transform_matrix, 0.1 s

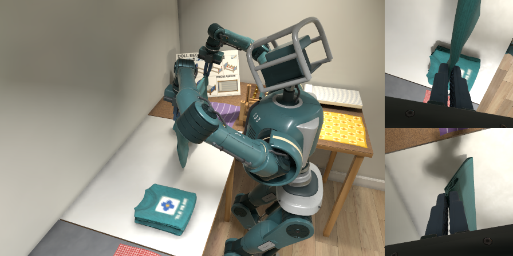R 410 -312 1145, 21 0 -98, -98 1 -21, 5. L 411 90 1144, 19 0 -98, -98 0 -19, 5. Base. Camera 67 902 1732, 27 -76 -59, -95 -31 -3
right matrix: -0.007 -0.978 0.209 0.410 -1.000 0.008 0.003 -0.312 -0.004 -0.209 -0.978 1.145; gripper: 0.005
left matrix: 0.003 -0.981 0.192 0.411 -1.000 -0.004 -0.005 0.090 0.005 -0.192 -0.981 1.144; gripper: 0.005
base: 0.000 0.000 0.000

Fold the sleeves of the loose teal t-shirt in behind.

right matrix: -0.007 -0.976 0.216 0.411 -1.000 0.007 0.000 -0.312 -0.002 -0.216 -0.976 1.150; gripper: 0.007
left matrix: 0.002 -0.979 0.202 0.411 -1.000 -0.003 0.000 0.090 0.001 -0.202 -0.979 1.150; gripper: 0.007
